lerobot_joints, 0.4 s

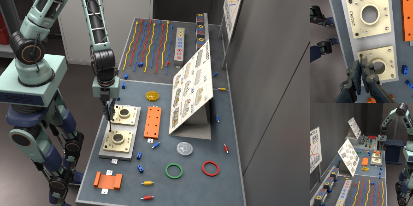R joints -40 37 -69 131 50 46 22, 363 -109 141, 0 0 -100, 100 7 0, 4. Torso joints 451. Base. Camera 589 -889 1001, -4 71 -70, 99 9 4
{"j1.pos": -40.3, "j2.pos": 36.7, "j3.pos": -69.1, "j4.pos": 131.3, "j5.pos": 50.3, "j6.pos": 46.3, "j7.pos": 21.8, "grip.pos": 3, "t1.pos": 451.1, "forward.pos": 0.0, "left.pos": 0.0, "turn_left.pos": 0.0}

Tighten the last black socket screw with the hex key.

{"j1.pos": -31.5, "j2.pos": 28.0, "j3.pos": -57.1, "j4.pos": 131.5, "j5.pos": 38.2, "j6.pos": 39.1, "j7.pos": -23.7, "grip.pos": 0, "t1.pos": 452.2, "forward.pos": -0.2, "left.pos": 0.0, "turn_left.pos": 0.0}
